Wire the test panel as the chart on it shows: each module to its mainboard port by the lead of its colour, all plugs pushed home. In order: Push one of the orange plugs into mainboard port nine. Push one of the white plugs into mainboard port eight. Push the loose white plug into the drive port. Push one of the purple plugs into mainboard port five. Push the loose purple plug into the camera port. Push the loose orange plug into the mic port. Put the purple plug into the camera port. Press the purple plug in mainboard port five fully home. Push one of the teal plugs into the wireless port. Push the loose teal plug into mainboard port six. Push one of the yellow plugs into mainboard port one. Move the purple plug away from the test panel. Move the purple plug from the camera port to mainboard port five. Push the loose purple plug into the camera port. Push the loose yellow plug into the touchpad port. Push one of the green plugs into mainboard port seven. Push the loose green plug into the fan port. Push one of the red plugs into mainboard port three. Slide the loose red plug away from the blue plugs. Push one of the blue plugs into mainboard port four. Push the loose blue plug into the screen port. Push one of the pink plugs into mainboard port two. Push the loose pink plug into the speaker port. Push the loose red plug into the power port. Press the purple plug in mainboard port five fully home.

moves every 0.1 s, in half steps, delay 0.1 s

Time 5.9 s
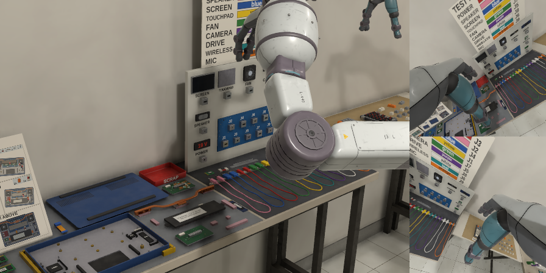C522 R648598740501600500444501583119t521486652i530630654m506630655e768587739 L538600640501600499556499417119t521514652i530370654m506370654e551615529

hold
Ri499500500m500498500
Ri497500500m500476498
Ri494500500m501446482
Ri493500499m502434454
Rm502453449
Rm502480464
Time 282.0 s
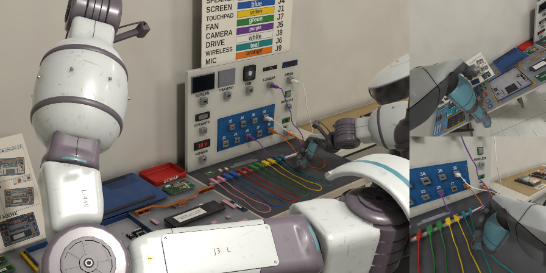C522 R584715723444582507513500599015t524533633i526583635m509554593e705633637 L439600525501600499563499422119t521514652i530370654m506370654e462615414

R467498557t500497500e445500522
R472498550e452502517
R478496541e460502515
R488494526
hold
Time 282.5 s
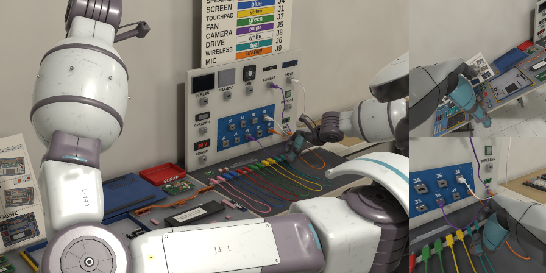C522 R576715738444582508513500599025t524527634i525590635m509554593e690632642 L439600525501600499563499423119t521514652i530370654m506370654e462615414

hold
hold
hold
R494510506
R490518511500502500500
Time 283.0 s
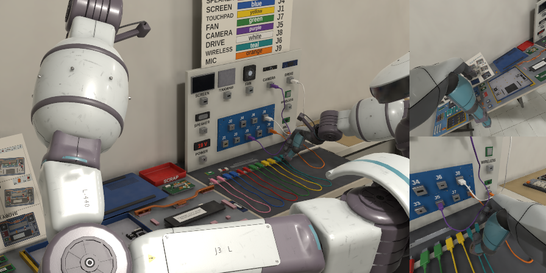C522 R576715739444582508513499599025t524527634i525590635m509554593e690633643 L439600524501600499563499422119t521514652i530370654m506370654e462615414

R492522510
R497520507
R500514504
R502506503
R509504506500502500500
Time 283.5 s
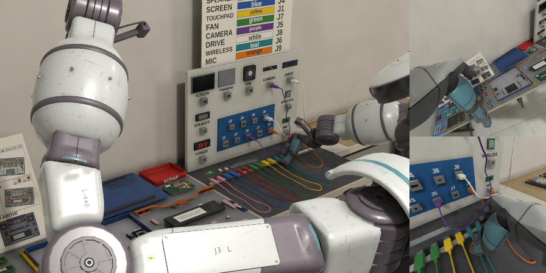C522 R574720741444582509514499599025t524527634i525590635m509554593e686635644 L439600525501600499563499422119t521514652i530370654m506370654e462615414

R513504511500504500500
R517502513500506500500i499499500
R520502514500508500500
R523502514500510500500e501500502
R520502514500510500500e503496498
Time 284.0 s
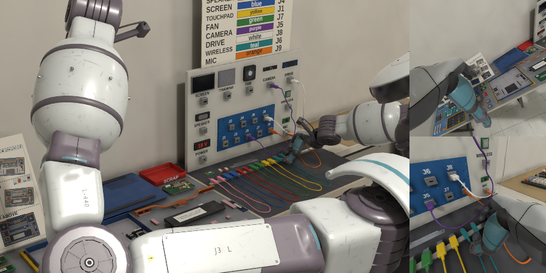C522 R579720744444582512519499598025t524527634i525589635m509554593e687636643 L439600524501600499563499422119t521514652i530370654m506370654e462615414

R510500505500510500500
R502498499500508500500
R498500497500504500500i500501500
R497500499
hold
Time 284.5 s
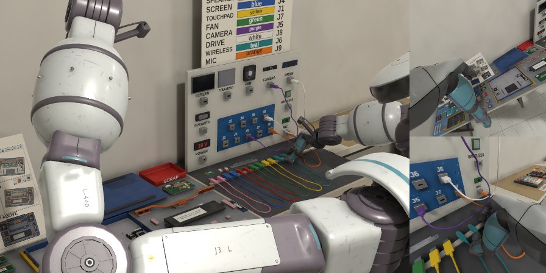C522 R581720746445582515526499597025t524527634i525589635m509554593e687636643 L439600524501600499563499422119t521514652i530370654m506370654e462615414

hold
hold
R509502506500502500500
R514502512500506500500t500502500i500498500
R520502514500510500500t500502499
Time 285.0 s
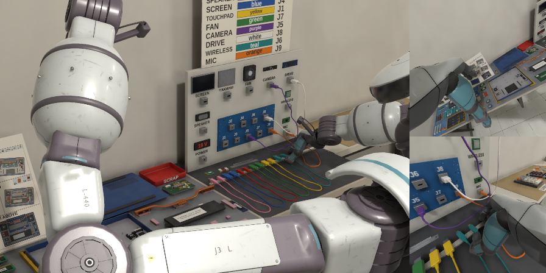C522 R581720746445582516526499596025t524527634i525590635m509554593e687636643 L439600524501600499563499422119t521514652i530370654m506370654e462615414

R517500508500512500500t500504499i500496499m500500497
R508498498500514500500t500507498i501495498m500499496
R495496489500518500500i500494498m500499496
R487496487500520500500t501506499i501492497m500500496
R481496488500518500500i501490496m500500496
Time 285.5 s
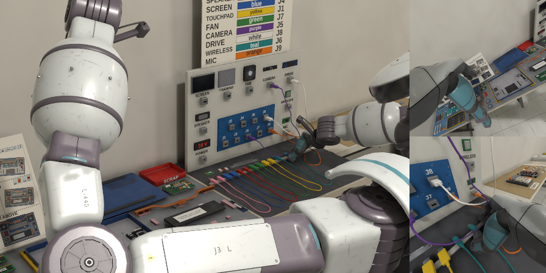C522 R583720748447582522538499593017t524533632i525589636m509553589e687637643 L439600525501600499563499423119t521514652i530370654m506370654e462615414

R488498491500512500500t500503499m500500496
Rt500503499i501491497m500500496
Rm500500496
Rt500500501i500501502m500500496
Rt499498502m500501497
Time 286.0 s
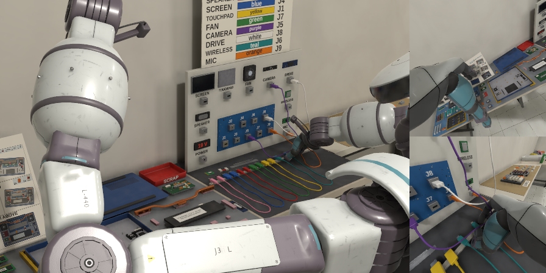C522 R581719746450582527545499589007t525539631i527578632m509554583e684638644 L439600524501600499563499422119t521514652i530370654m506370654e462615414

Rt500499502m500502500
R497500499i500499501m500501503
R498500501t500501500
Rm500500503
Rm500500503
